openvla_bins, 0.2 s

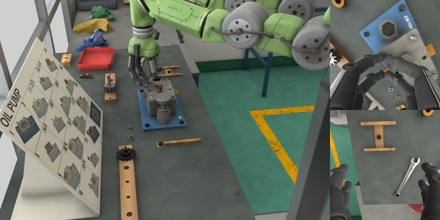R -11 -273 1339, 2 84 54, -99 9 -10, 126, tips 18 -74 147, 18 74 146, -18 74 147, -18 -75 147. L -62 -96 1103, 2 84 54, 89 24 -40, 0, tips 18 8 145, 18 -8 146, -18 -7 146, -18 7 145. Base. Camera 606, -2 -84 -54

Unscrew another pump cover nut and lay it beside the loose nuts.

128 128 128 128 128 128 255 128 128 128 128 128 128 128 128 128 128 128 128 124 125 132 130 201 176 17 128 129 128 128 126 129 128 126 128 128 130 128 128 128 128
